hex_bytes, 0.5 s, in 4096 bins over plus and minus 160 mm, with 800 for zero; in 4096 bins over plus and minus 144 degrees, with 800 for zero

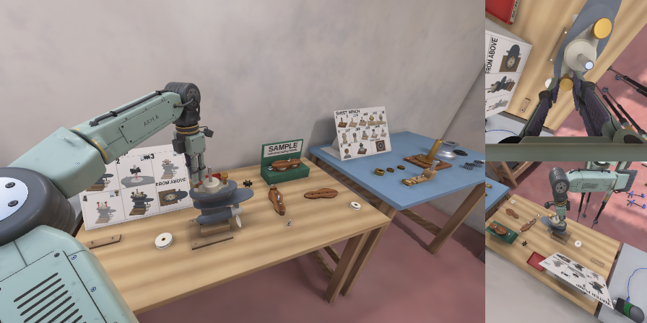R -155 325 485, 0 100 0, 76 0 -64, 23. Base. Head -14 29. Camera 1374, 0 49 87, 100 0 0

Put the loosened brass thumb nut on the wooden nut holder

8017FE63A800800800FFF800800800800800
